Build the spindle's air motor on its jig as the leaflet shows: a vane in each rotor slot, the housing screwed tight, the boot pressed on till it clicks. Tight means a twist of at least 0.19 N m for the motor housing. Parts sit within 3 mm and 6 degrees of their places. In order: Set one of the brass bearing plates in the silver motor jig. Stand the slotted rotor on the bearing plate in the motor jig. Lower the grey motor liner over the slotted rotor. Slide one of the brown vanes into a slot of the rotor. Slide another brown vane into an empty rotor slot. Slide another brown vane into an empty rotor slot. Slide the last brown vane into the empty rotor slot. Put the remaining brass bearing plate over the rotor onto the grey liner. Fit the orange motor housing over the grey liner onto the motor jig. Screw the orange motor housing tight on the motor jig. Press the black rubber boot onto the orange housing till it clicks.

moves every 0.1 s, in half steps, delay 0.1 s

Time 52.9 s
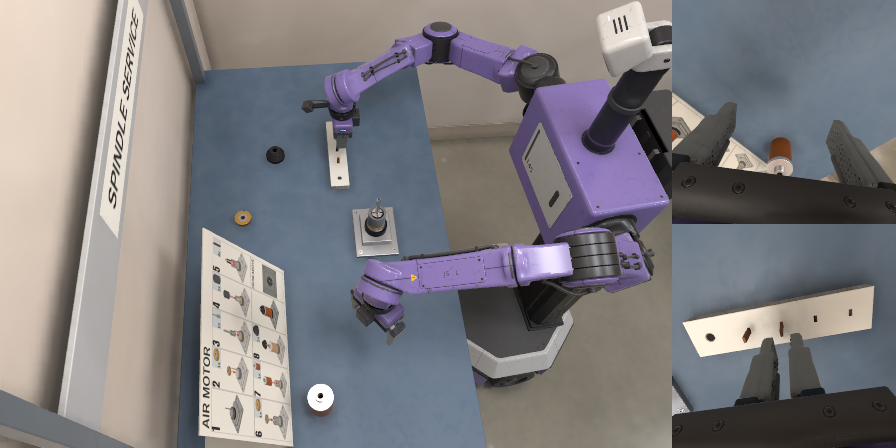C562 R508823489500600500492500600016e573781540 L525791350499600500567500425094e605710350

hold
R499512498
R499524498
R501524497
R499514498
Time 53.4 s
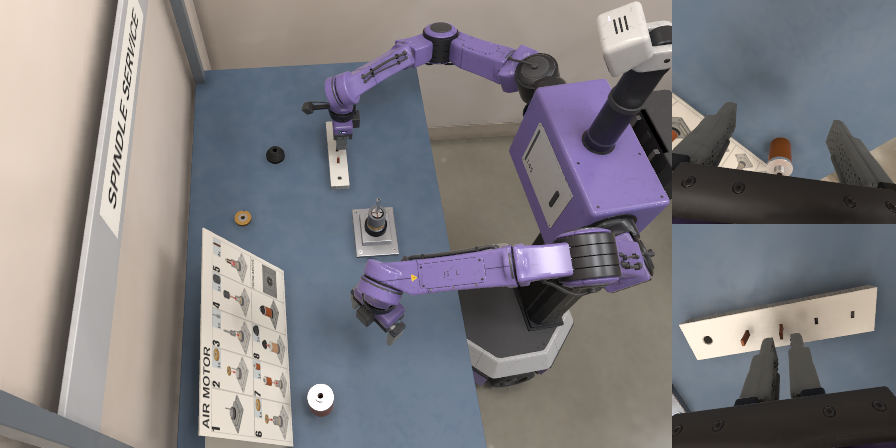C562 R508826489500600500493500600016e573782540 L525791350499600500567500425094e605710350

hold
hold
hold
R502500499500500500484
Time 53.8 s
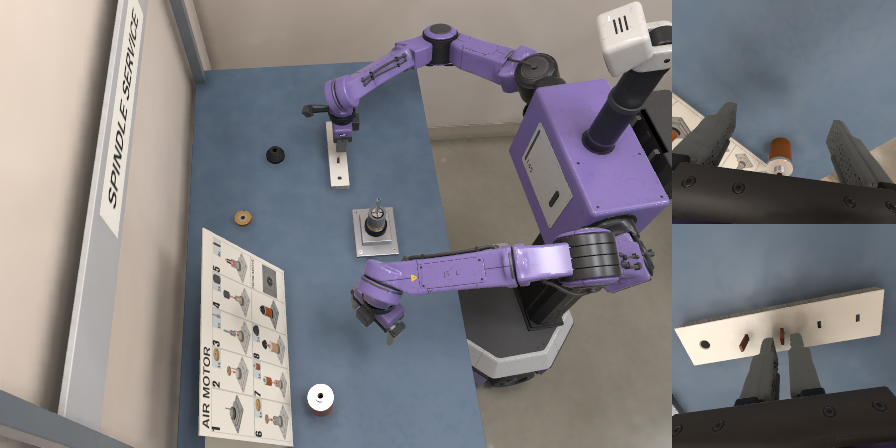C562 R508827488500600500493500600016e573783540 L525791350499600500567500425094e605710350

hold
hold
hold
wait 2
R501482502
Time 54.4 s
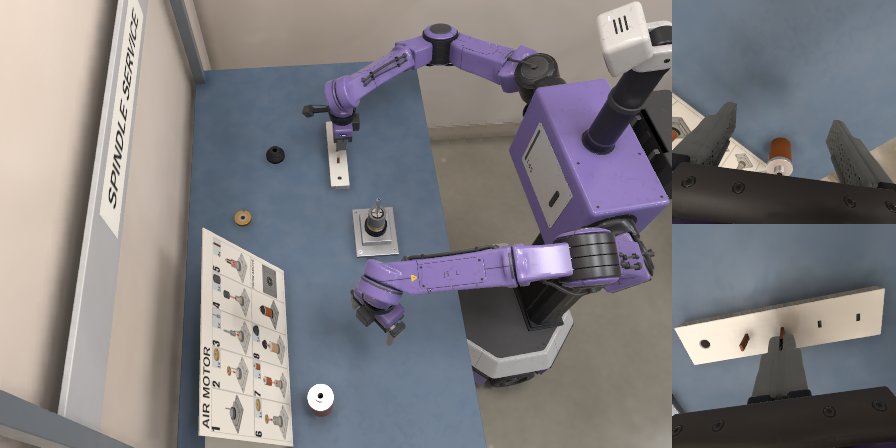C562 R508827488500600500493500600002e573783540 L525791350499600500567500425094e605710350

R500462500
R504446494
R511440481e488480493
R524434457e482478486
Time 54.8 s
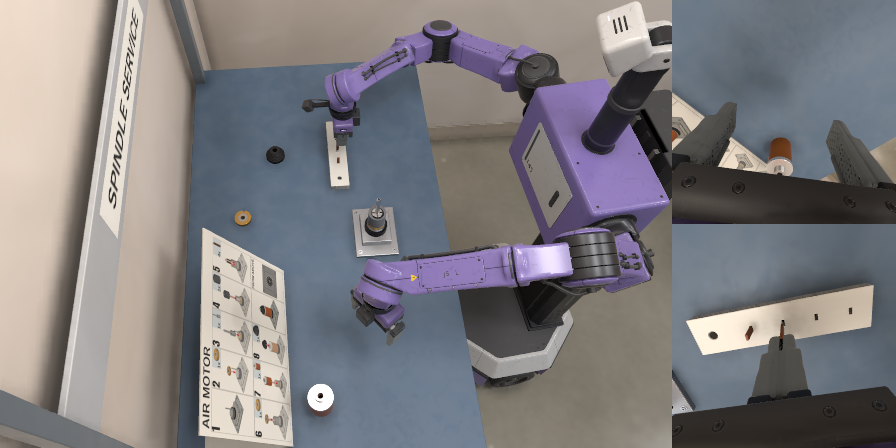C562 R509819487499600500493500600002e572779540 L525791350499600500567500425094e605710350

R535432434
R546430416
R552430409501500497500
R555434403e465456459
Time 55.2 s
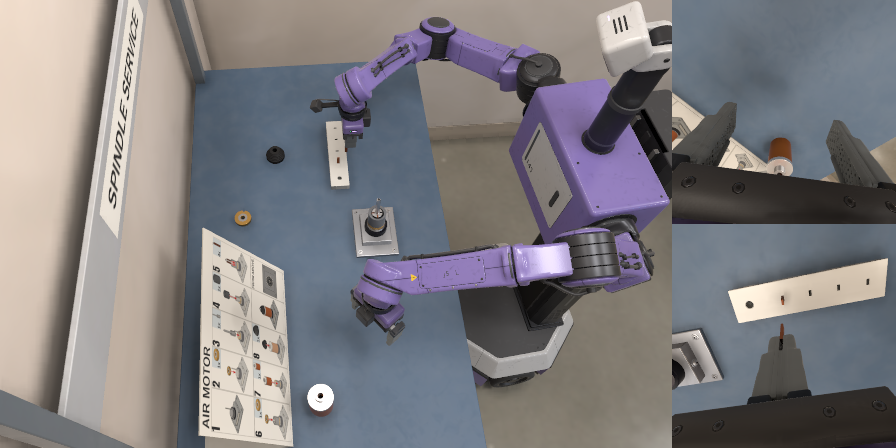C562 R516806474499600500493500600002e568773537 L525791350499600500567500425094e605710350

R556438400e464458453
R557444397e464460448
R558450395e466460443
R560456394e468460438 Le497492499
